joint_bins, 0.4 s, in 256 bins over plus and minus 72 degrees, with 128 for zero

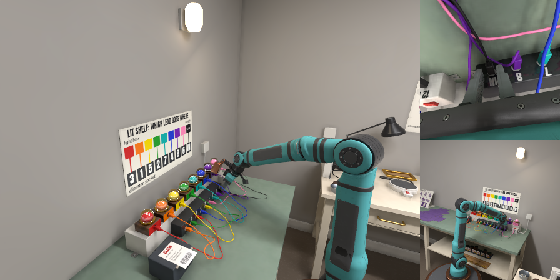R joints 11 -2 117 19 40 -39, 700 -71 48, 46 13 -88, -28 96 0, 23. Camera 5 828 681, 64 -71 -29, -74 -67 1

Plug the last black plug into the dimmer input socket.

130 115 123 124 145 133 69
